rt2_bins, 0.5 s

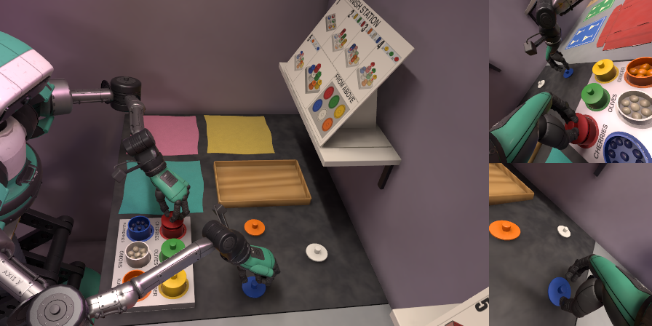R 698 -220 831, 0 0 -100, 99 11 0, 36, tips 15 21 125, 24 73 125, 7 72 125, -10 40 66, -22 39 59. L 488 -40 870, 1 1 -100, -82 57 0, 8, tips 15 -33 124, 24 -54 125, 6 -59 125, -10 -43 56, -22 -42 51. Base. Camera 520 -800 1694, 15 76 -64, 99 -12 10

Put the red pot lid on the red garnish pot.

0 128 128 128 128 128 128 159 128 128 128 128 128 128 128 128 128 128 128 128 128 128 128 128 128 122 128 128 128 255 128 127 128 128 128 128 128 129 128 128 128 128 128 128 128 128 128 128
